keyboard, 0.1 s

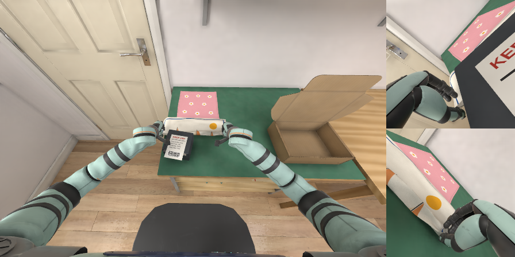R 160 554 372, 0 98 19, 2 -19 98, 9, tips 14 30 103, 18 53 105, 4 50 105. L -162 555 379, 1 98 19, -2 19 -98, 25, tips 13 -23 106, 18 -58 108, 3 -62 107. Base. Camera 575, 0 81 59, 100 0 0

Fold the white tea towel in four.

R> d2 r11 k1 z37 middle 0 1 0 L> a8 r12 w3 z53 index -1 -1 0
